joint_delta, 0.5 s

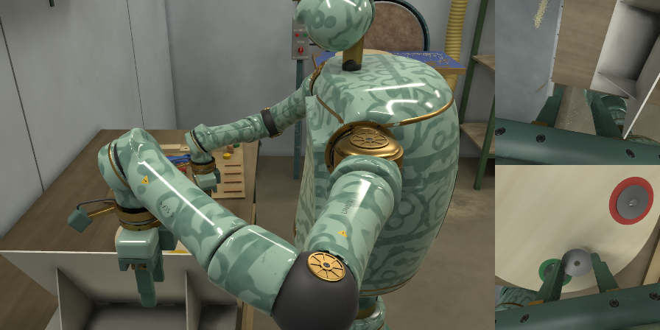R joints 42 43 -53 113 99 -125 77, 396 -216 72, 0 0 -100, 37 -93 0, 42. L joints 93 75 -73 117 144 -130 90, 380 371 297, -1 1 -100, 1 -100 -1, 44. Torso joints 392. Base. Camera 194 898 769, 6 -89 -45, -100 -6 -2

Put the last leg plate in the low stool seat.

R588265422323465461656490 L499500500500499502498500 B500500500
